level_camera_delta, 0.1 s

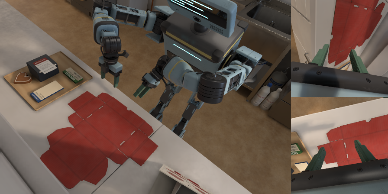R -83 752 745, -4 100 -6, 78 -1 -63, 76. L 70 795 704, -57 71 -42, -45 -69 -56, 56. Base. Camera 890, 10 75 65, 99 -13 0

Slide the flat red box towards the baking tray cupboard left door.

R509502508509503497500 L494499513500503502500 B500500500
